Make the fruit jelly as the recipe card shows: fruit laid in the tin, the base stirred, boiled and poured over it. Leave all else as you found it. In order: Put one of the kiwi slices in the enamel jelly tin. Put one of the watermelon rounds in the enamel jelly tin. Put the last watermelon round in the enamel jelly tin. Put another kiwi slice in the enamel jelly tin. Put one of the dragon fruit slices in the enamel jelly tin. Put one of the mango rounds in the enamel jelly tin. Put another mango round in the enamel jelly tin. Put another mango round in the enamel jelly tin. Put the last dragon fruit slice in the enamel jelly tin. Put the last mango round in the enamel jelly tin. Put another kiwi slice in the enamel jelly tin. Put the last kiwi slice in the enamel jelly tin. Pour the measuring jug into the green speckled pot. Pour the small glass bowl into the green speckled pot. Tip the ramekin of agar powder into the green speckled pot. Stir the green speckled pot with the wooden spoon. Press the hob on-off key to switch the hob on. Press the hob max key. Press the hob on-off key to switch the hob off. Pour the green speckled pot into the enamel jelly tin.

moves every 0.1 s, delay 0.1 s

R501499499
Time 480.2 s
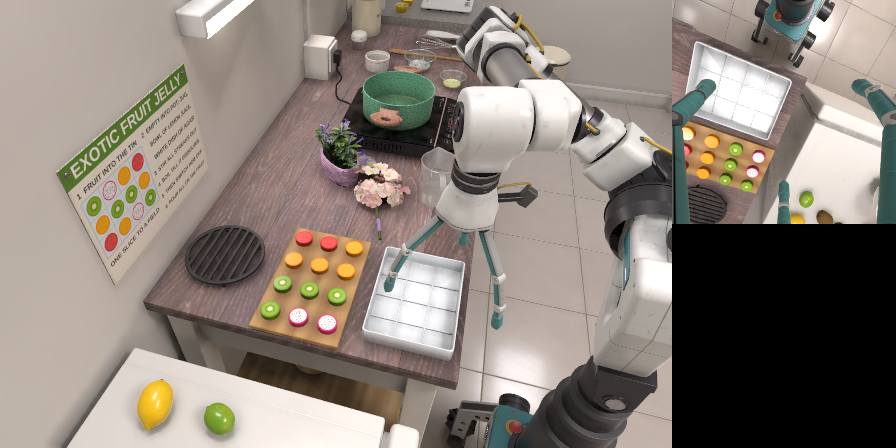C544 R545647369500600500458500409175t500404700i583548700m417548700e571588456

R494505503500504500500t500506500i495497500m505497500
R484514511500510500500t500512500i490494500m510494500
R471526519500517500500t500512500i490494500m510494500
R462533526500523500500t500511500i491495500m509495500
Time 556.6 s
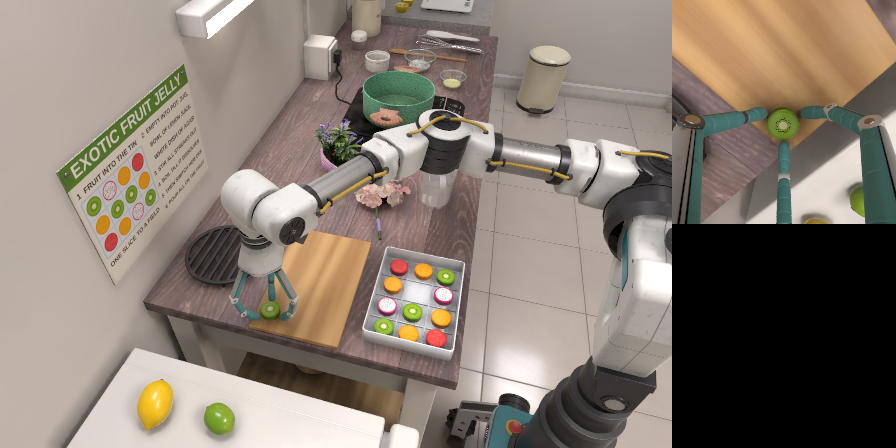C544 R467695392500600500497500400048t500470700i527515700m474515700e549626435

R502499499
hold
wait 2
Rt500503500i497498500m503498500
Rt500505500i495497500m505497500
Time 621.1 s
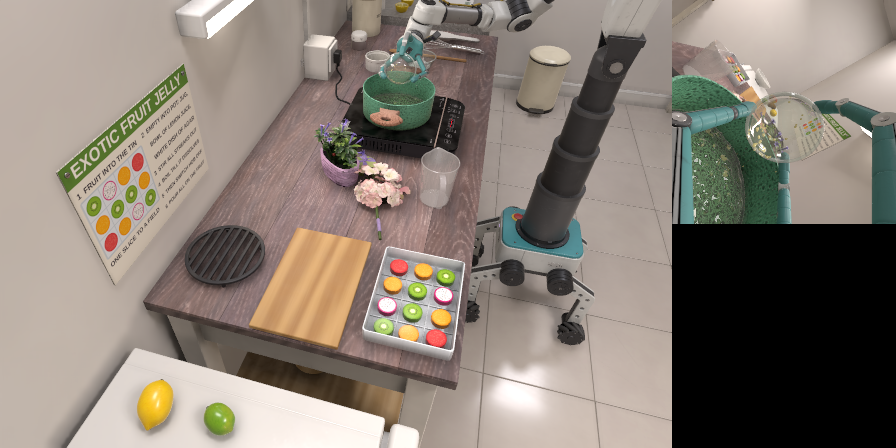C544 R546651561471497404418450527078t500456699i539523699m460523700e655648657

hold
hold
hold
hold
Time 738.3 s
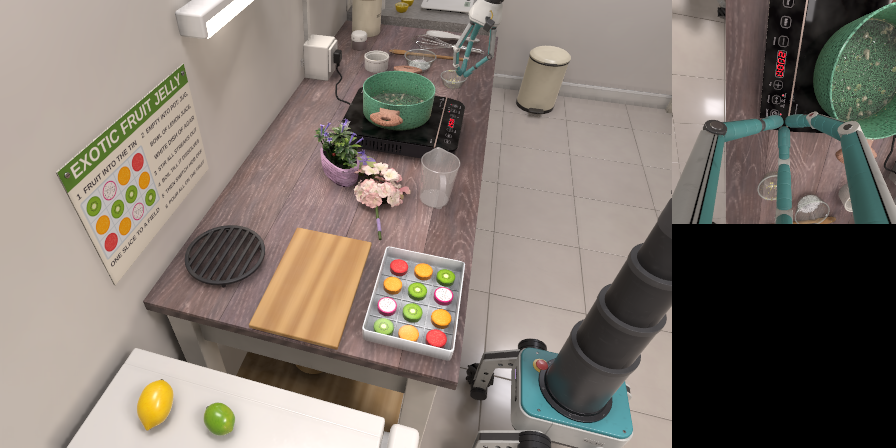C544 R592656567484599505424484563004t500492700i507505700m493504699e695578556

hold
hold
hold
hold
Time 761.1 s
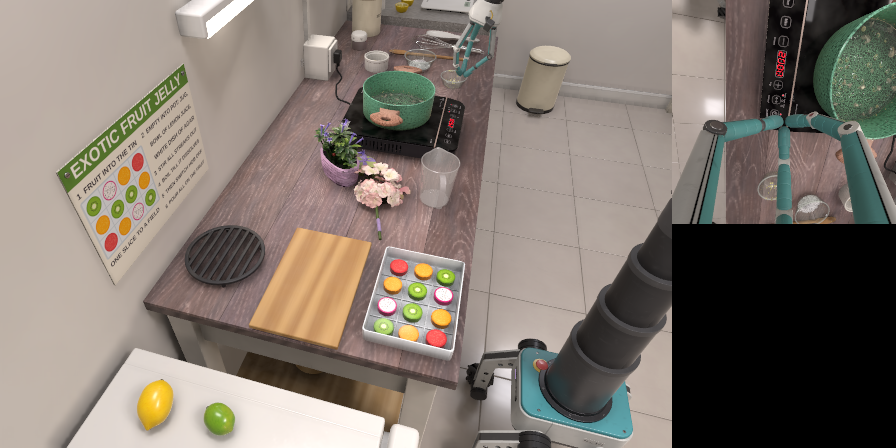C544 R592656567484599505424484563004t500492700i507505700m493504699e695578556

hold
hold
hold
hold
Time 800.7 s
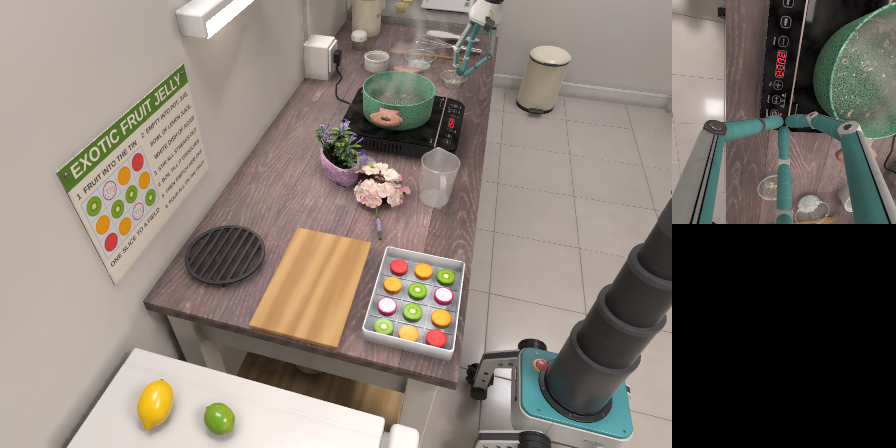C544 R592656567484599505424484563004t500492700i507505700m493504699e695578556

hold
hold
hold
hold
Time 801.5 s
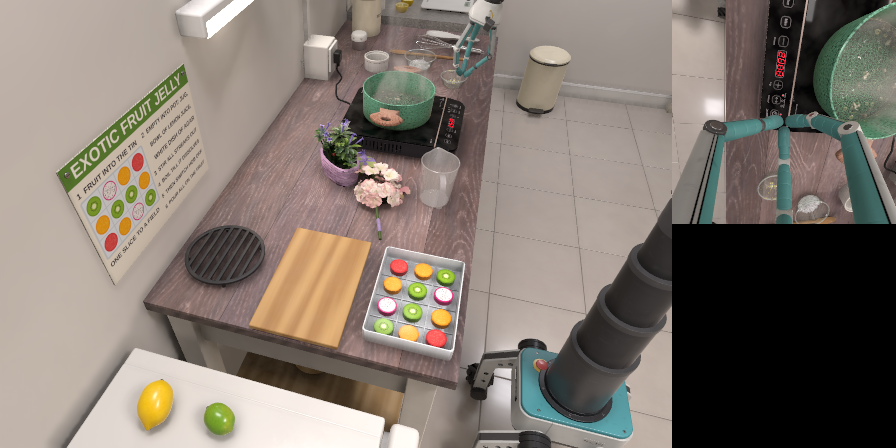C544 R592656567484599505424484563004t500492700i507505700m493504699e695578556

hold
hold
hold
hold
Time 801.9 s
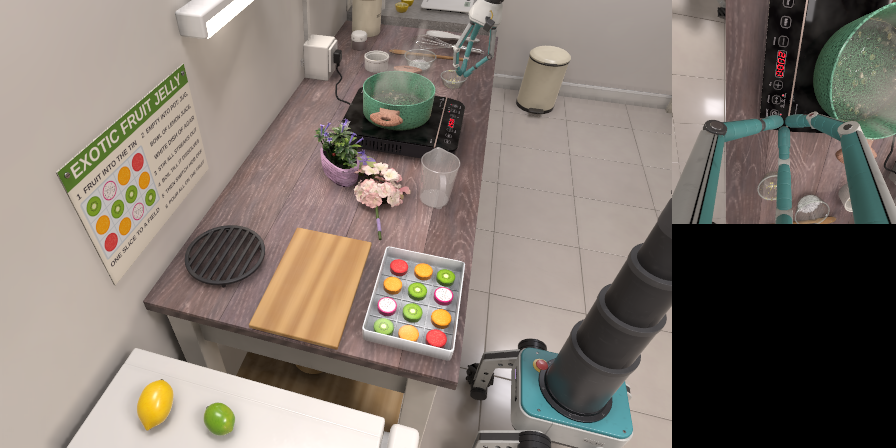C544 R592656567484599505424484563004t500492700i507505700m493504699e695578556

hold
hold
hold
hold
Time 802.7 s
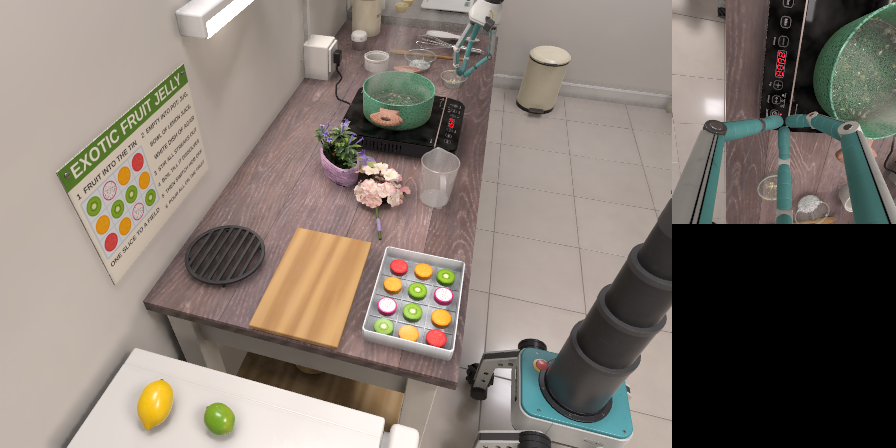C544 R592656567484599505424484563004t500492700i507505700m493504699e695578556

hold
hold
hold
hold
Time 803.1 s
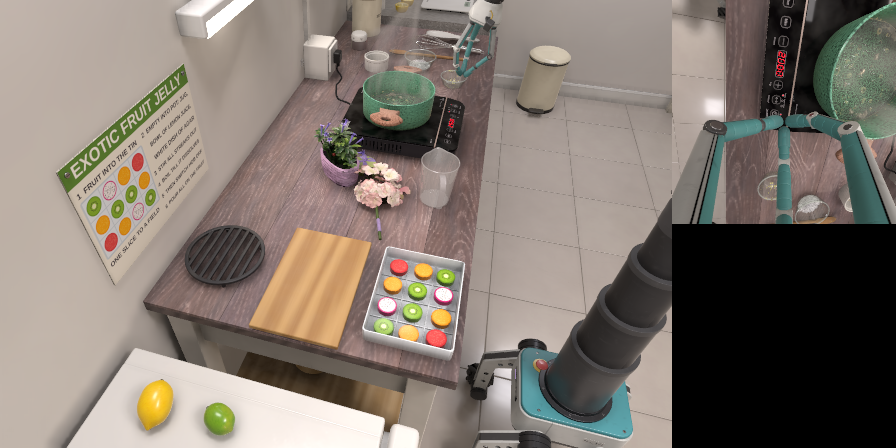C544 R592656567484599505424484563004t500492700i507505700m493504699e695578556

hold
hold
hold
hold
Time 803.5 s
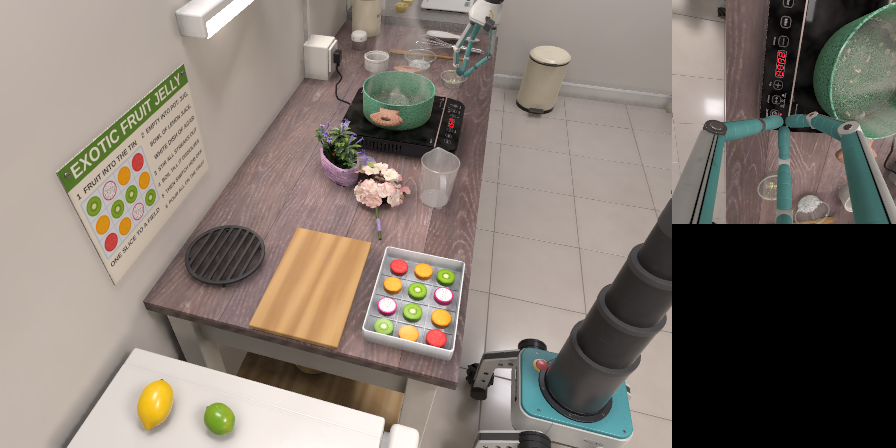C544 R592656567484599505424484563004t500492700i507505700m493504699e695578556

hold
hold
hold
hold
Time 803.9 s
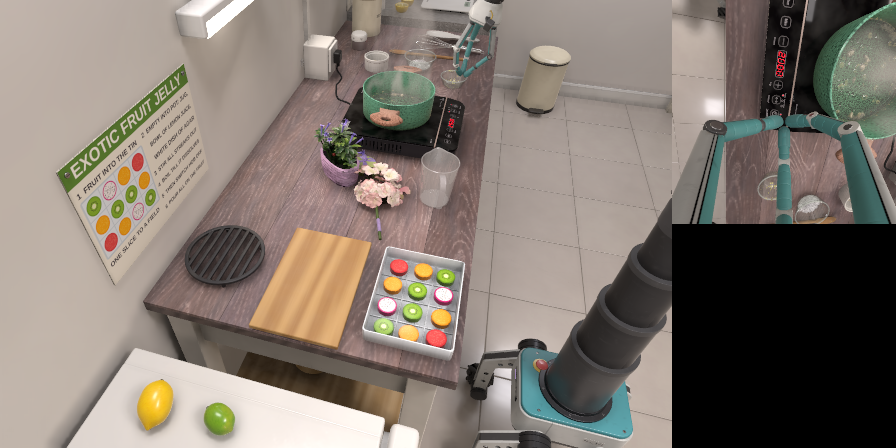C544 R592656567484599505424484563004t500492700i507505700m493504699e695578556

hold
hold
hold
hold
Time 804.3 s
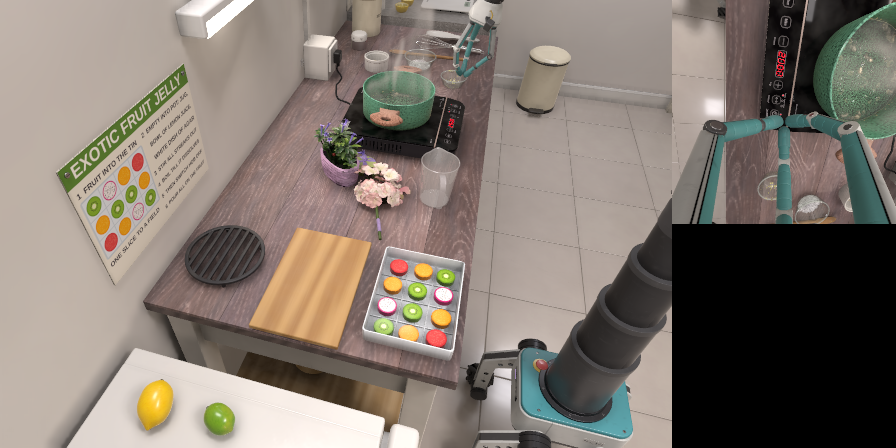C544 R592656567484599505424484563004t500492700i507505700m493504699e695578556

hold
hold
hold
hold
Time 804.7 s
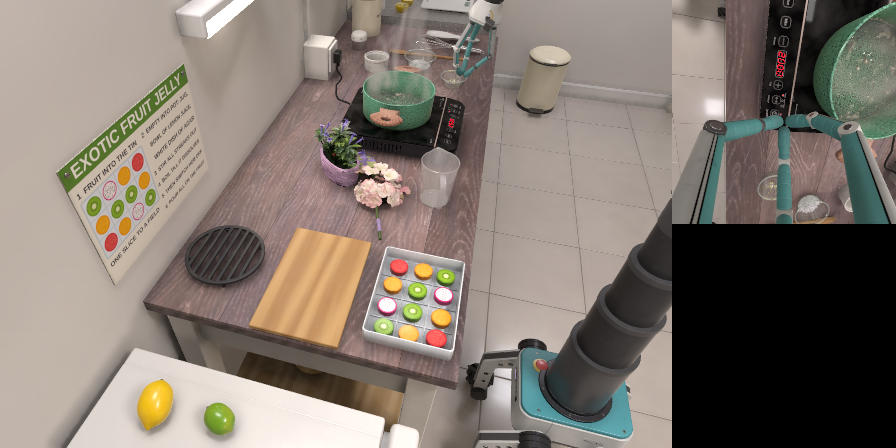C544 R592656567484599505424484563004t500492700i507505700m493504699e695578556

hold
hold
hold
hold
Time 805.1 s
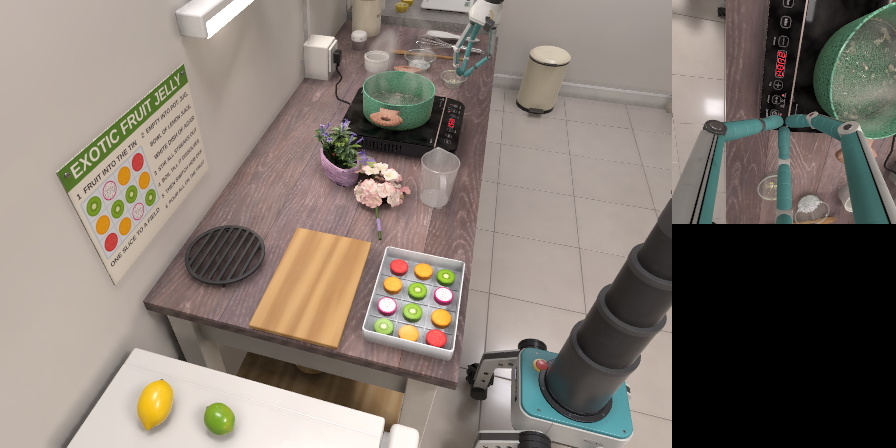C544 R592656567484599505424484563004t500492700i507505700m493504699e695578556

hold
hold
hold
hold
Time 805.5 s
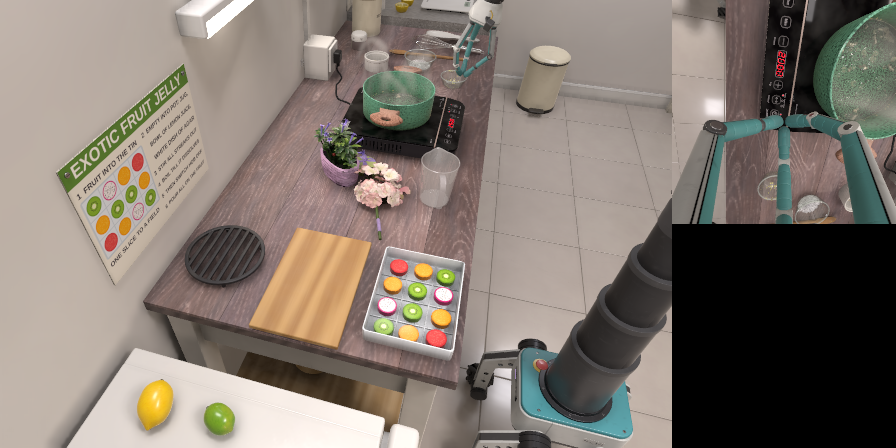C544 R592656567484599505424484563004t500492700i507505700m493504699e695578556

hold
hold
hold
hold
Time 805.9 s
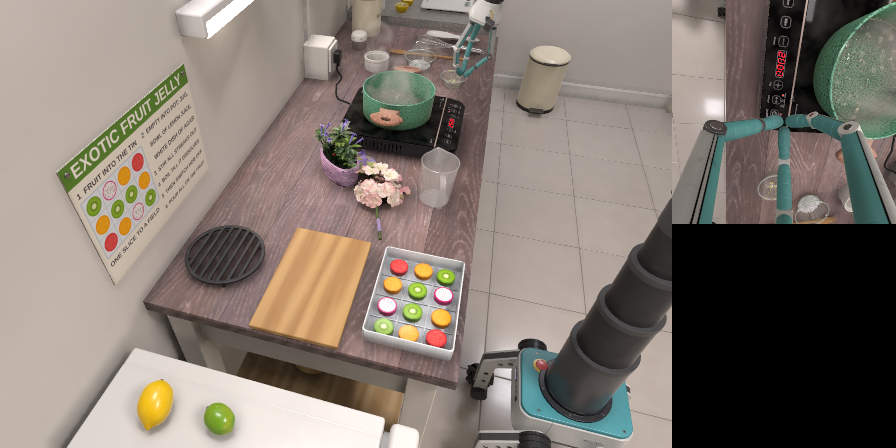C544 R592656567484599505424484563004t500492700i507505700m493504699e695578556

hold
hold
hold
hold
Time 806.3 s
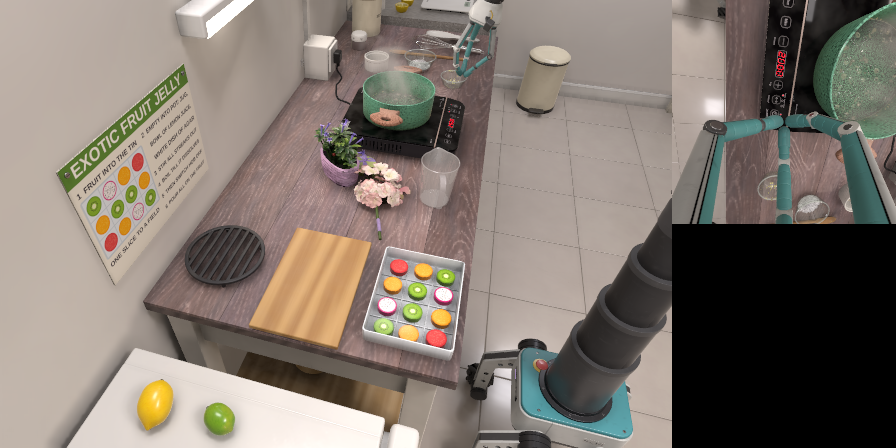C544 R592656567484599505424484563004t500492700i507505700m493504699e695578556

hold
hold
hold
hold
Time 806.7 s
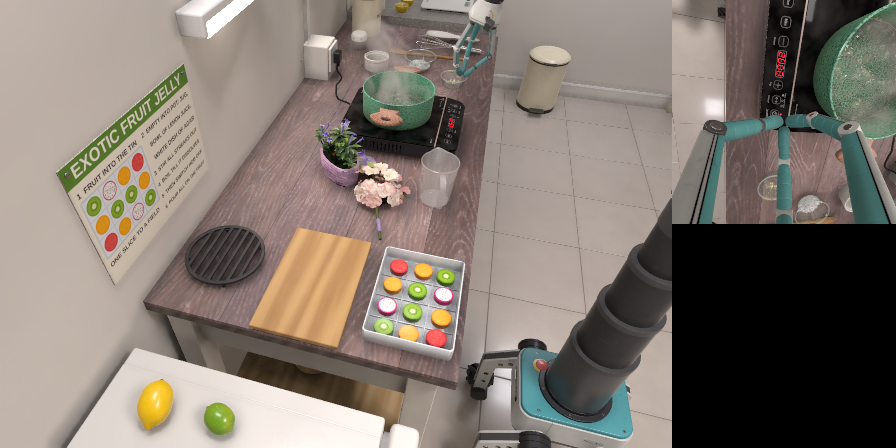C544 R592656567484599505424484563004t500492700i507505700m493504699e695578556

hold
hold
hold
hold
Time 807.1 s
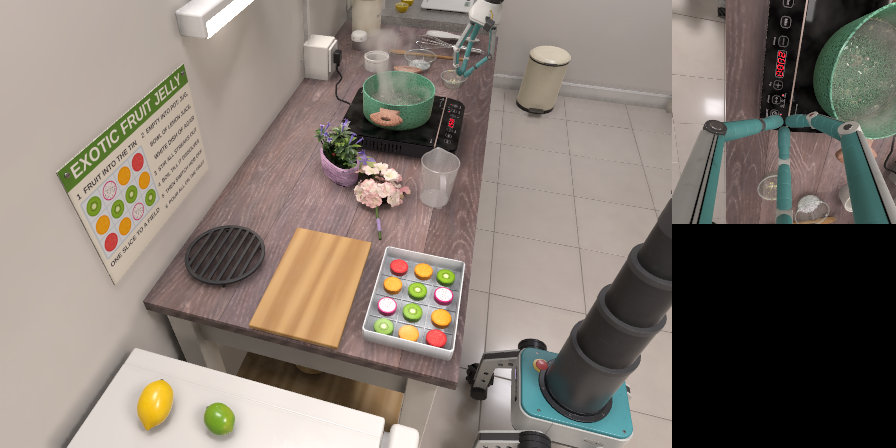C544 R592656567484599505424484563004t500492700i507505700m493504699e695578556

hold
hold
hold
hold
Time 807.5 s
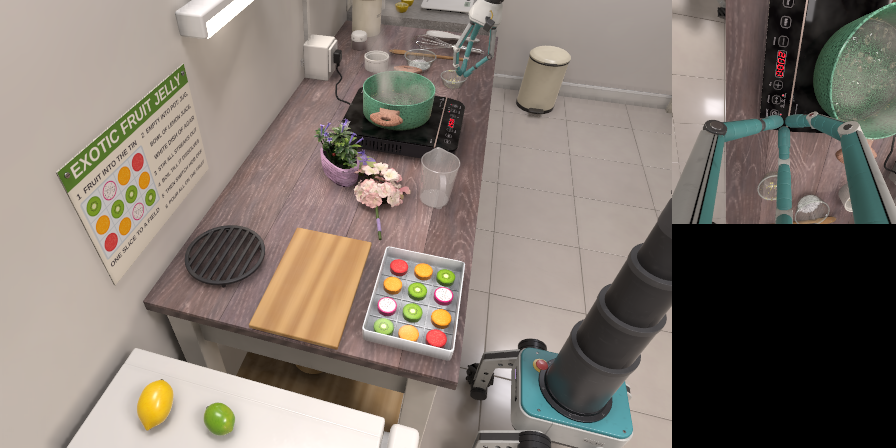C544 R592656567484599505424484563004t500492700i507505700m493504699e695578556

hold
hold
hold
hold
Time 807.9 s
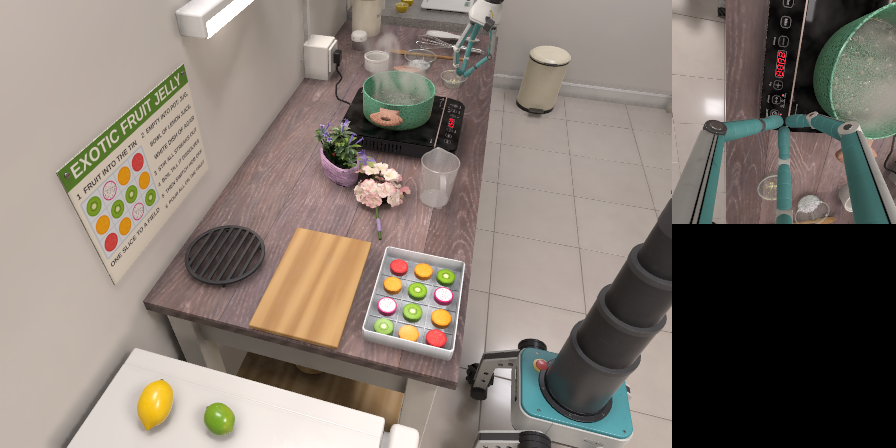C544 R592656567484599505424484563004t500492700i507505700m493504699e695578556

hold
hold
hold
hold
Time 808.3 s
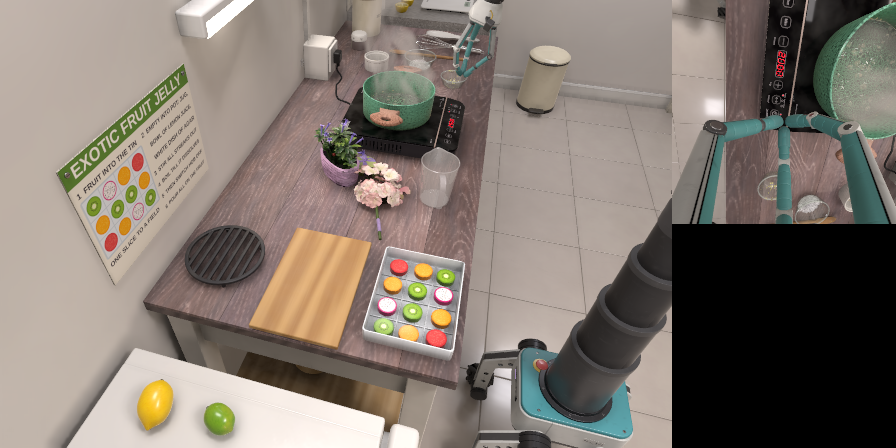C544 R592656567484599505424484563004t500492700i507505700m493504699e695578556

hold
hold
hold
hold
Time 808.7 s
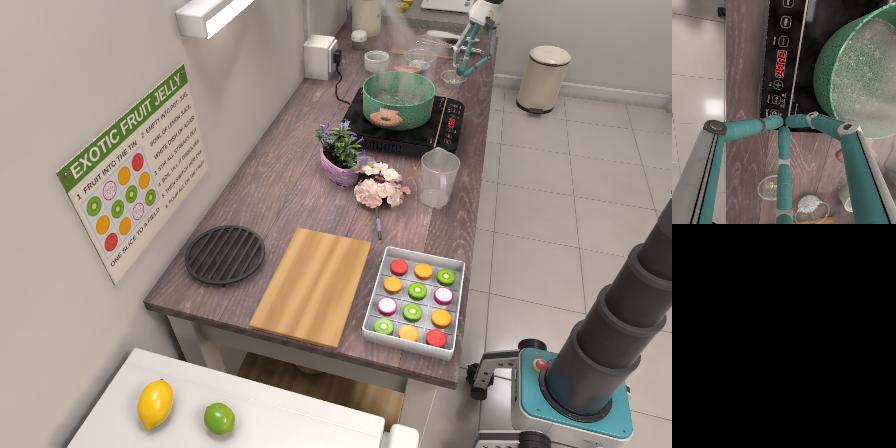C544 R592656567484599505424484563004t500492700i507505700m493504699e695578556

hold
hold
hold
hold
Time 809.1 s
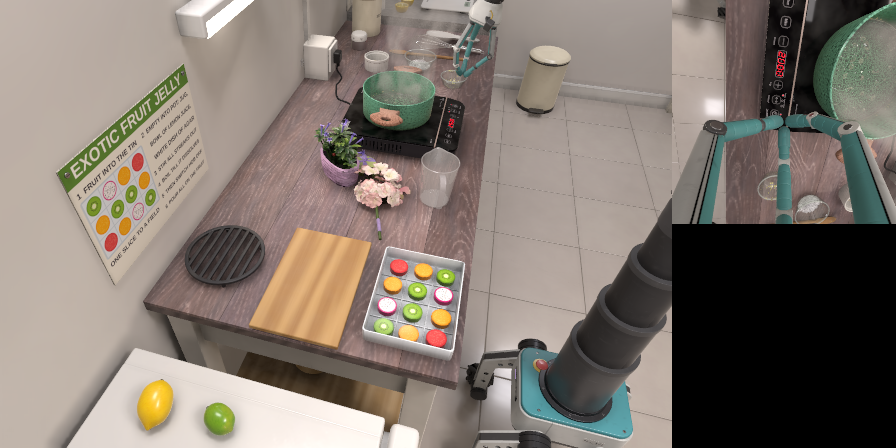C544 R592656567484599505424484563004t500492700i507505700m493504699e695578556

hold
hold
hold
hold
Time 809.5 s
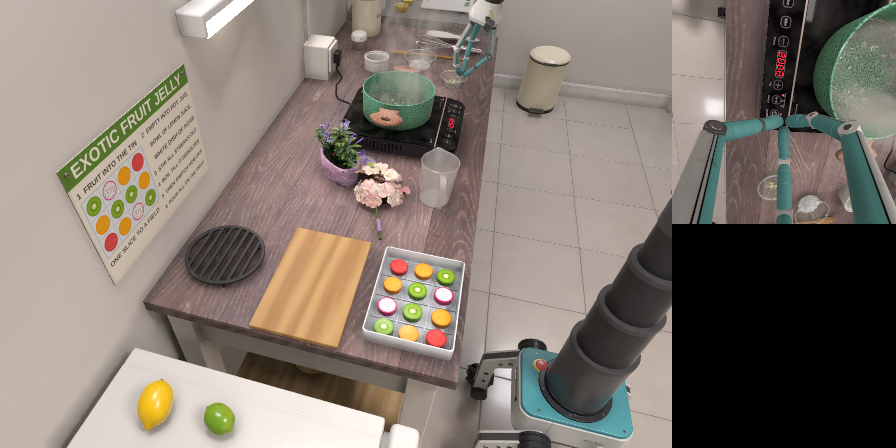C544 R592656567484599505424484563004t500492700i507505700m493504699e695578556

hold
hold
hold
hold
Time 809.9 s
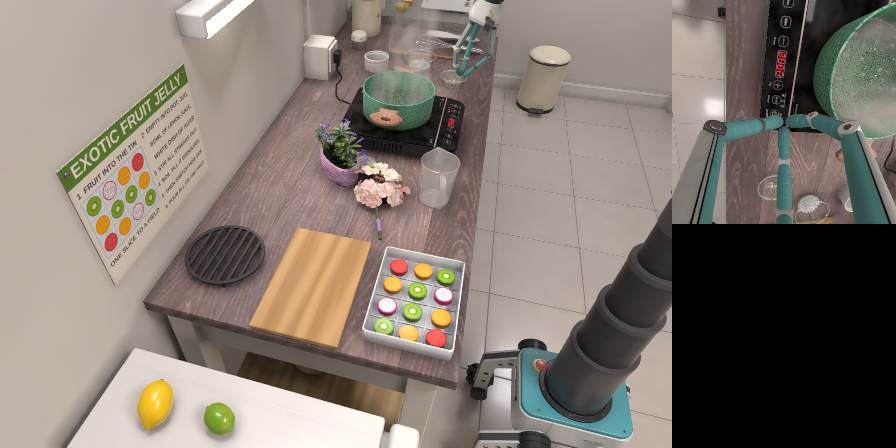C544 R592656567484599505424484563004t500492700i507505700m493504699e695578556

hold
hold
hold
hold
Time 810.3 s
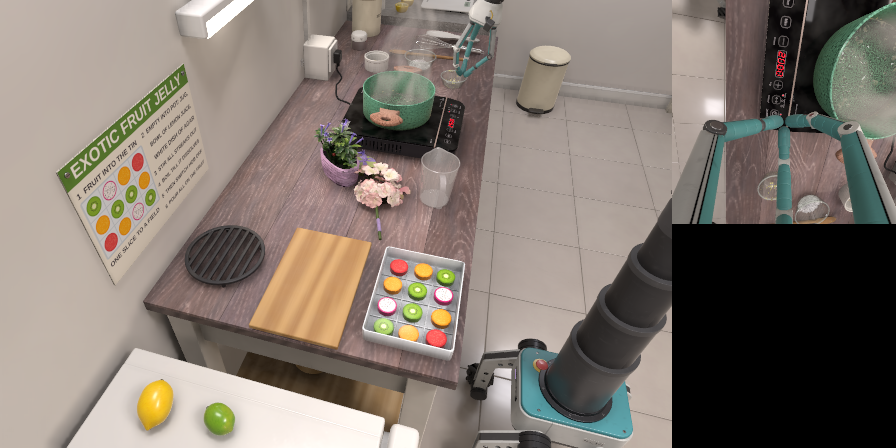C544 R592656567484599505424484563004t500492700i507505700m493504699e695578556

hold
hold
hold
hold
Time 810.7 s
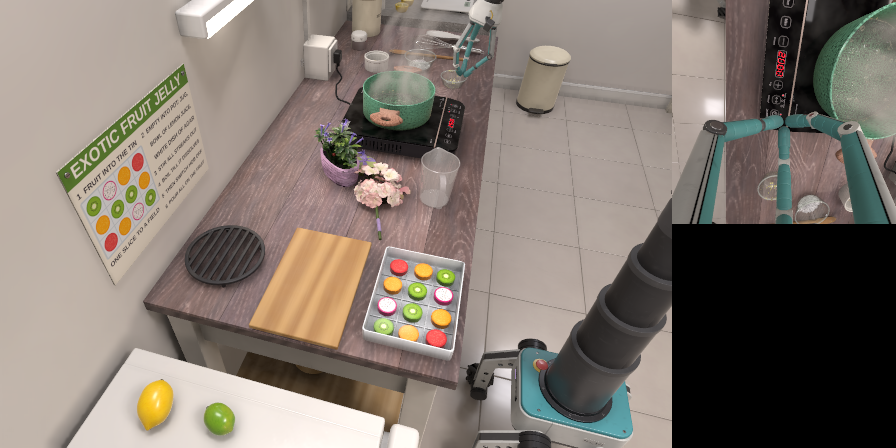C544 R592656567484599505424484563004t500492700i507505700m493504699e695578556

hold
hold
hold
hold
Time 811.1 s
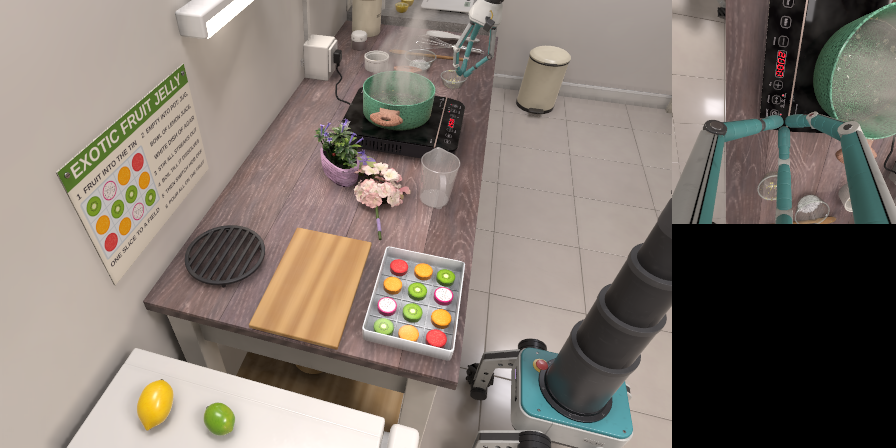C544 R592656567484599505424484563004t500492700i507505700m493504699e695578556

hold
hold
hold
hold
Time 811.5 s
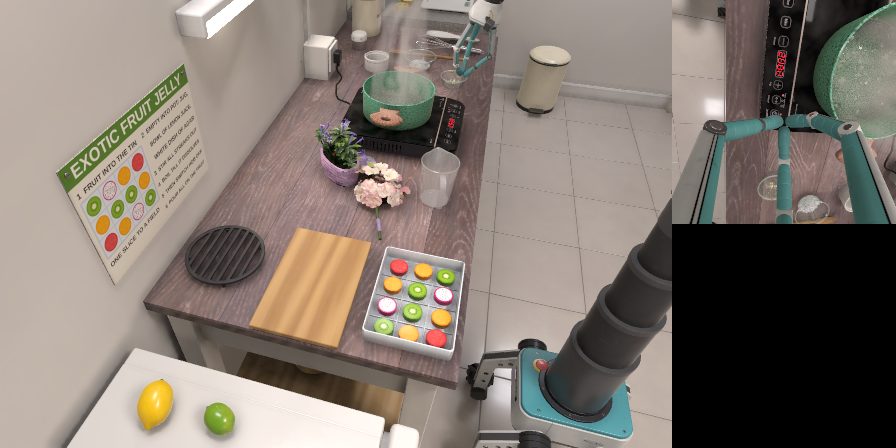C544 R592656567484599505424484563004t500492700i507505700m493504699e695578556

hold
hold
hold
hold
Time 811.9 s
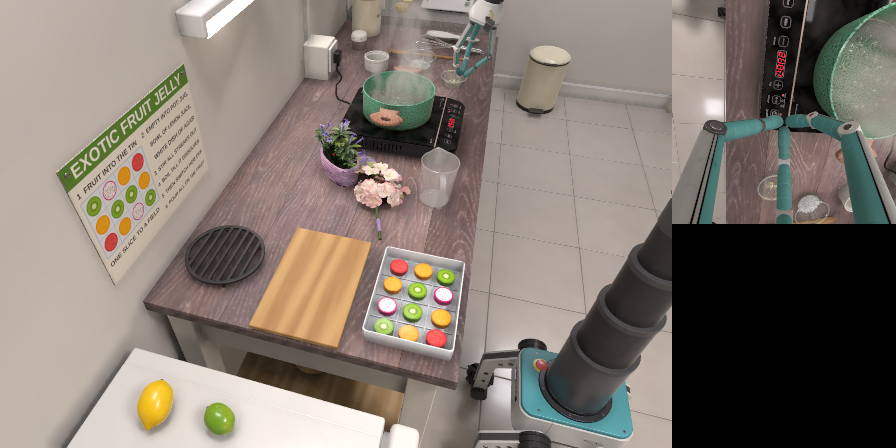C544 R592656567484599505424484563004t500492700i507505700m493504699e695578556

hold
hold
hold
hold
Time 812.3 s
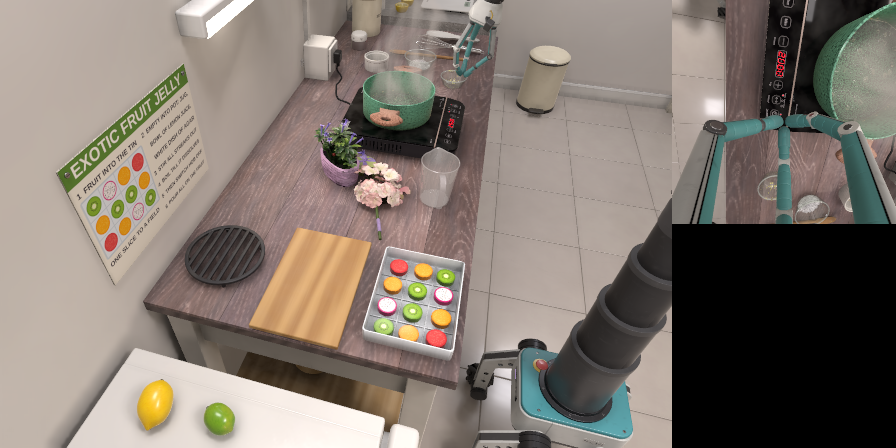C544 R592656567484599505424484563004t500492700i507505700m493504699e695578556

hold
hold
hold
hold
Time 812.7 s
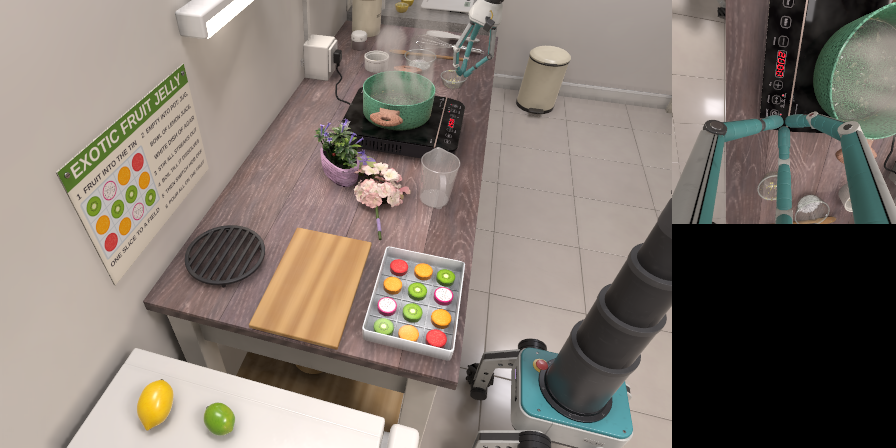C544 R592656567484599505424484563004t500492700i507505700m493504699e695578556

hold
hold
hold
hold
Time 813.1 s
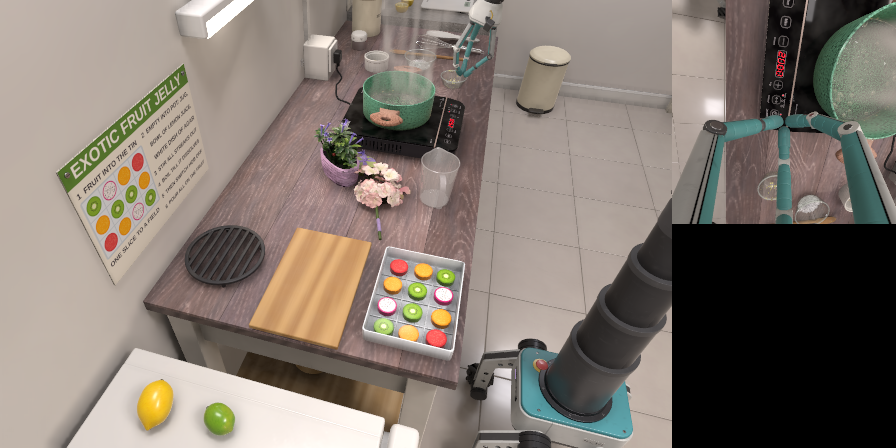C544 R592656567484599505424484563004t500492700i507505700m493504699e695578556

hold
hold
hold
hold
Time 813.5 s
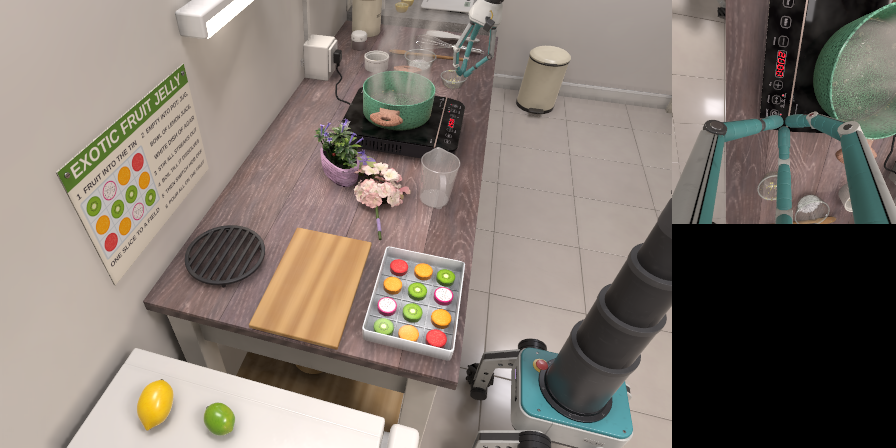C544 R592656567484599505424484563004t500492700i507505700m493504699e695578556

hold
hold
hold
hold
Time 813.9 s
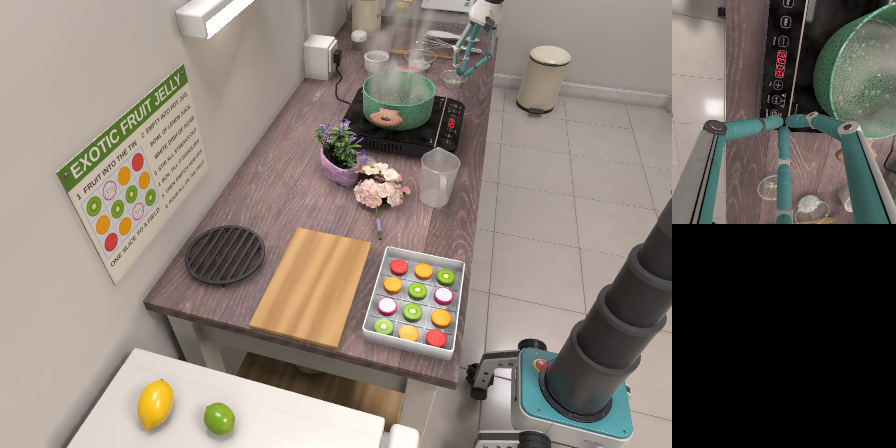C544 R592656567484599505424484563004t500492700i507505700m493504699e695578556

hold
hold
hold
hold
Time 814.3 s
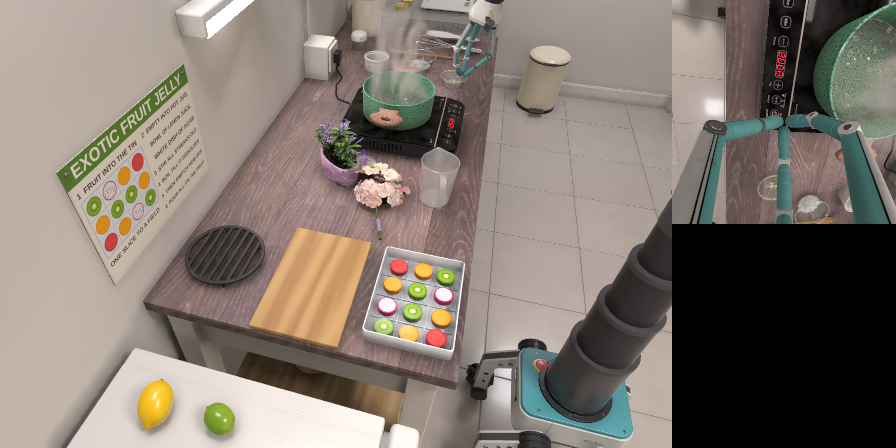C544 R592656567484599505424484563004t500492700i507505700m493504699e695578556

hold
hold
hold
hold
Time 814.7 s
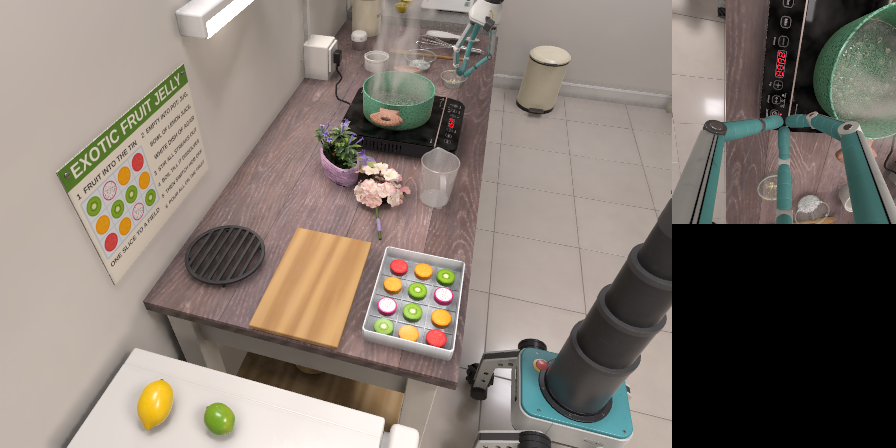C544 R592656567484599505424484563004t500492700i507505700m493504699e695578556

hold
hold
hold
hold
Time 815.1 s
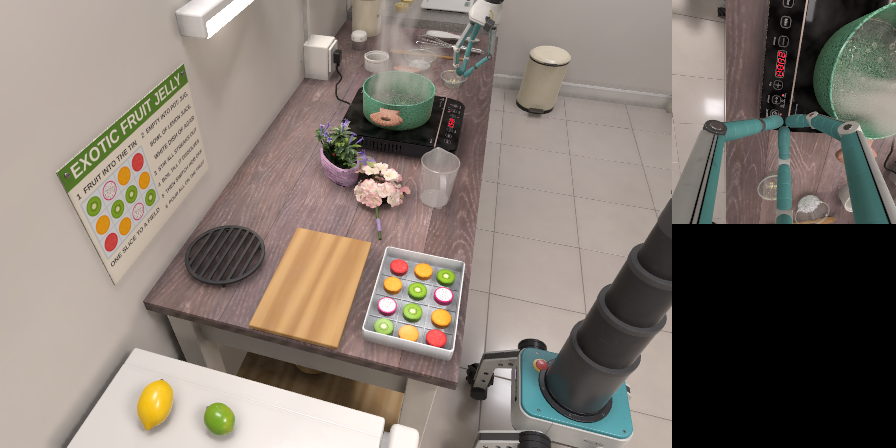C544 R592656567484599505424484563004t500492700i507505700m493504699e695578556

hold
hold
hold
hold
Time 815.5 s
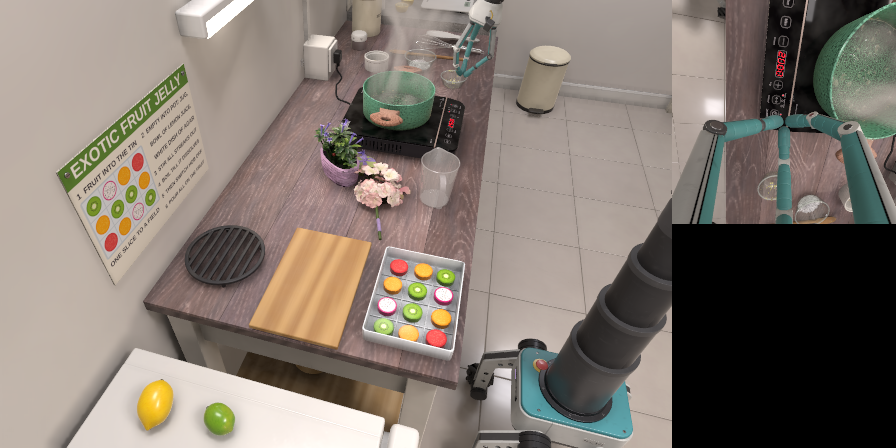C544 R592656567484599505424484563004t500492700i507505700m493504699e695578556

hold
hold
hold
hold
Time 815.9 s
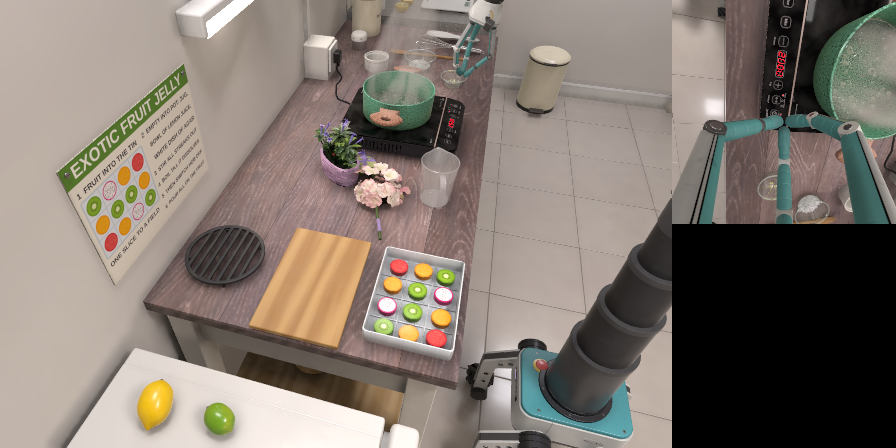C544 R592656567484599505424484563004t500492700i507505700m493504699e695578556

hold
hold
hold
hold
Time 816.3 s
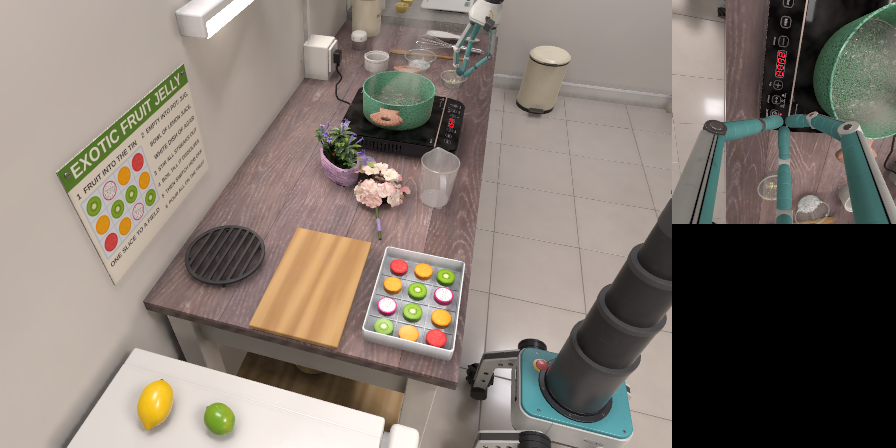C544 R592656567484599505424484563004t500492700i507505700m493504699e695578556

hold
hold
hold
hold
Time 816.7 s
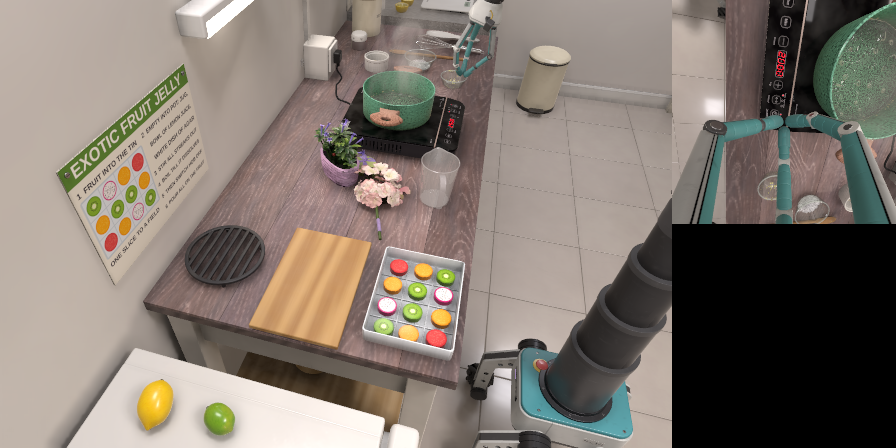C544 R592656567484599505424484563004t500492700i507505700m493504699e695578556

hold
hold
hold
hold
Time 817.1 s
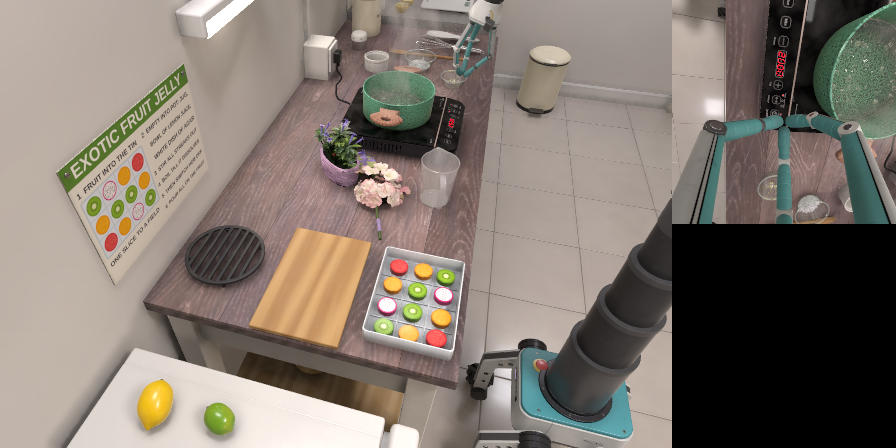C544 R592656567484599505424484563004t500492700i507505700m493504699e695578556

hold
hold
hold
hold
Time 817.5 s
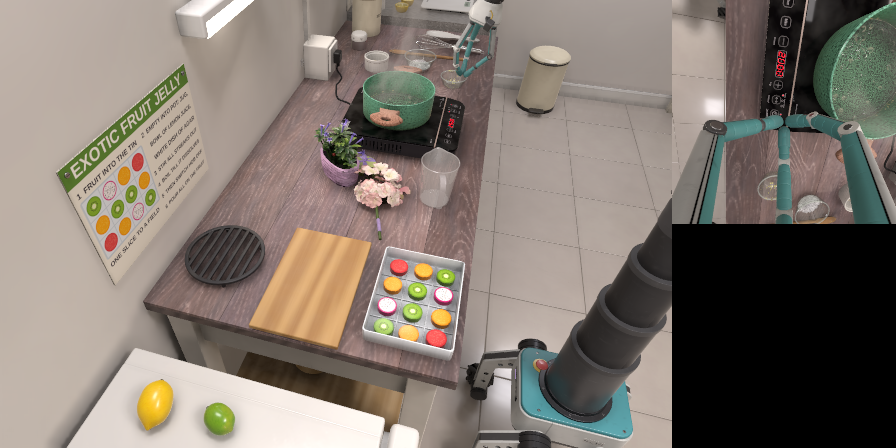C544 R592656567484599505424484563004t500492700i507505700m493504699e695578556

hold
hold
hold
hold
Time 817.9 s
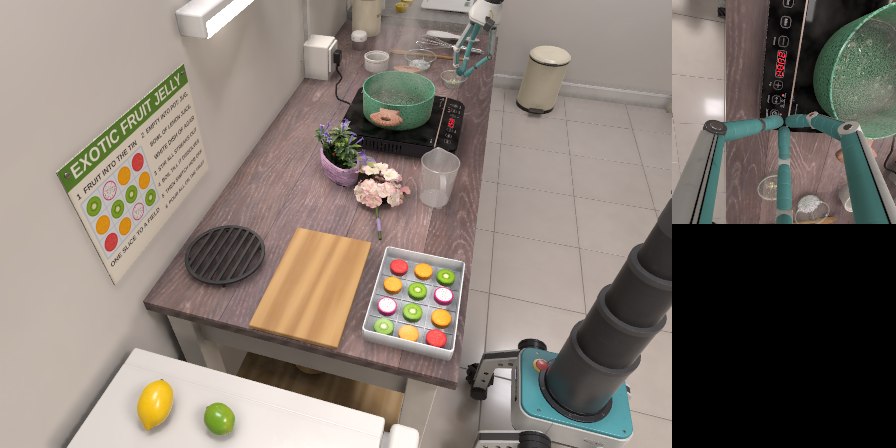C544 R592656567484599505424484563004t500492700i507505700m493504699e695578556

hold
hold
hold
hold
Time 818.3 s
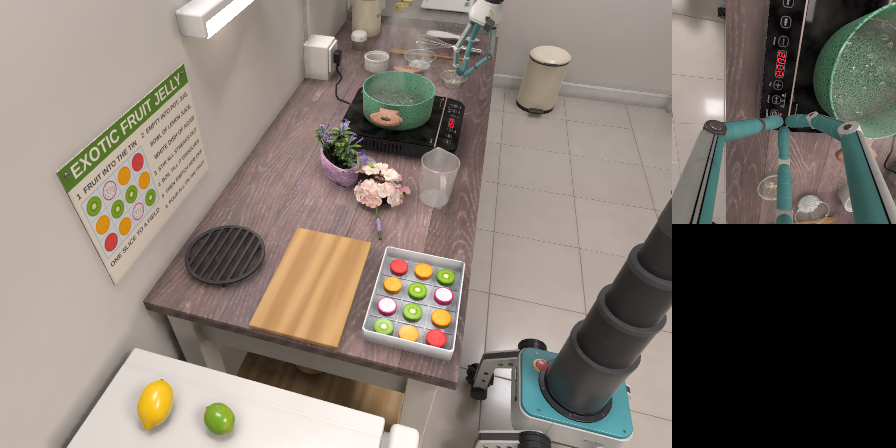C544 R592656567484599505424484563004t500492700i507505700m493504699e695578556

hold
hold
hold
hold
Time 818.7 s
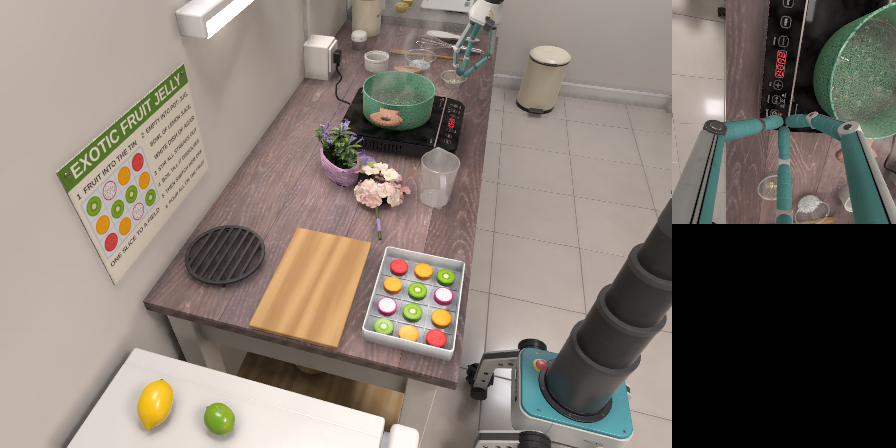C544 R592656567484599505424484563004t500492700i507505700m493504699e695578556

hold
hold
hold
hold
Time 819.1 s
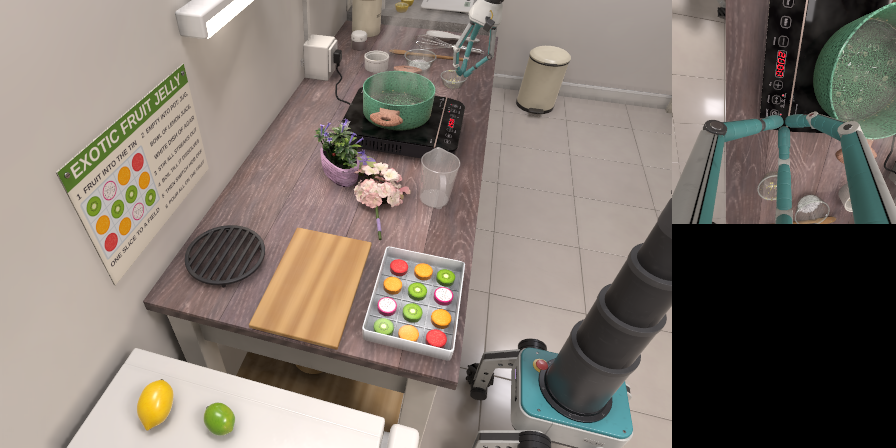C544 R592656567484599505424484563004t500492700i507505700m493504699e695578556

hold
hold
hold
hold
